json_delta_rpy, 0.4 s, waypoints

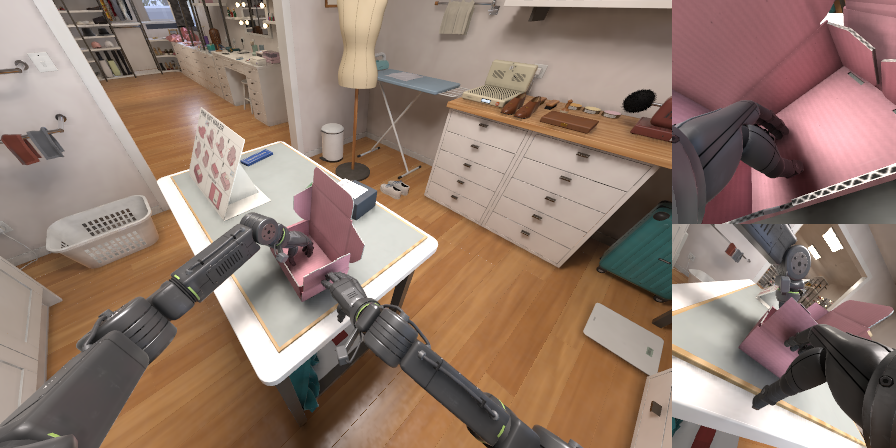R 439 2 875, 37 21 -91, 78 46 42, 81, tips 20 -4 105, 18 90 104, 4 92 106, -11 94 102, -25 88 85. L 609 106 824, -1 1 -100, -68 74 2, 41, tips 13 -12 105, 17 -65 105, 4 -66 105, -11 -67 102, -23 -68 92. Base. Head 0 43. Camera 135 0 1403, 74 0 -68, 0 -100 0

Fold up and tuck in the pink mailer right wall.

{"right": {"position": {"x": 10.5, "y": 5.1, "z": 15.4}, "rotation": {"roll": 1.5, "pitch": -2.5, "yaw": 1.5}, "grip": 0.84, "thumb": {"thumb_x": -7.2, "thumb_y": 6.9, "thumb_z": -0.7}, "index": {"index_x": 0.0, "index_y": -10.1, "index_z": 1.4}, "middle": {"middle_x": -0.5, "middle_y": -13.0, "middle_z": -0.2}, "ring": {"ring_x": 0.6, "ring_y": -13.5, "ring_z": 0.3}, "little": {"little_x": 1.4, "little_y": -7.4, "little_z": 4.0}}, "left": {"position": {"x": -1.2, "y": 1.5, "z": -6.1}, "rotation": {"roll": 0.5, "pitch": 0.8, "yaw": 0.0}, "thumb": {"thumb_x": 0.1, "thumb_y": -0.6, "thumb_z": 0.0}, "index": {"index_x": 1.0, "index_y": 0.0, "index_z": 0.0}, "middle": {"middle_x": -0.2, "middle_y": -1.6, "middle_z": 1.0}, "ring": {"ring_x": 0.0, "ring_y": -0.2, "ring_z": 0.0}, "little": {"little_x": 0.0, "little_y": 0.7, "little_z": -0.1}}, "base": {"forward": -0.1, "left": 0.0, "turn_left": 0.0}}
